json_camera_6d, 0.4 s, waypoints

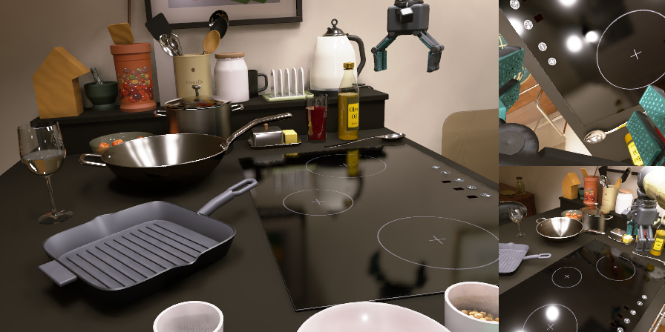R 369 -225 1082, 6 95 29, -79 -14 60, 112. Camera 372, -6 -95 -29
{"arm": {"position": [0.369, -0.225, 1.082], "rotation": [-0.611, 0.265, -0.746, -0.790, -0.138, 0.598], "gripper": 0.112}}

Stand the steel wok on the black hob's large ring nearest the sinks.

{"arm": {"position": [0.220, -0.215, 1.120], "rotation": [-0.780, 0.179, -0.600, -0.626, -0.205, 0.753], "gripper": 0.112}}
